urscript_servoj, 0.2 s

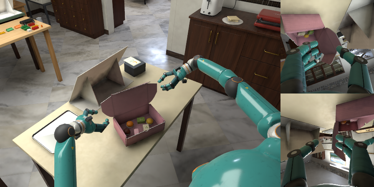R joints 97 48 -75 23 -25 77 -1, 717 -219 166, 22 84 -50, -96 26 1, 44, tips 0 -31 145, 12 30 147, -12 30 146. L joints 53 47 -3 93 -97 66 30, 635 190 180, 50 -72 -48, 86 33 39, 48, tips 0 33 146, 12 -32 147, -12 -32 147. Torso joints 414. Base. Camera -41 373 897, 66 -39 -64, -50 -86 1
servoj([1.6893, 0.8453, -1.3036, 0.4018, -0.4360, 1.3492, -0.0189]) # right
rq_move(166) # right
set_thumb([0.000, -0.031, 0.145]) # right
set_index([0.012, 0.030, 0.147]) # right
set_middle([-0.012, 0.030, 0.146]) # right
servoj([0.9335, 0.8134, -0.0505, 1.6251, -1.6926, 1.1556, 0.5291]) # left
rq_move(158) # left
set_thumb([0.000, 0.033, 0.146]) # left
set_index([0.012, -0.032, 0.147]) # left
set_middle([-0.012, -0.032, 0.147]) # left
set_torso([0.414])
set_base([0.000, 0.000, 0.0000])

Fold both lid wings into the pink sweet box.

servoj([1.6918, 0.8329, -1.3025, 0.3744, -0.4353, 1.3575, -0.0238]) # right
rq_move(165) # right
servoj([1.0623, 0.7886, -0.0876, 1.3918, -1.6160, 1.2313, 0.5122]) # left
rq_move(161) # left
set_thumb([0.000, 0.032, 0.146]) # left
set_index([0.012, -0.031, 0.147]) # left
set_base([0.000, 0.000, -0.0003])
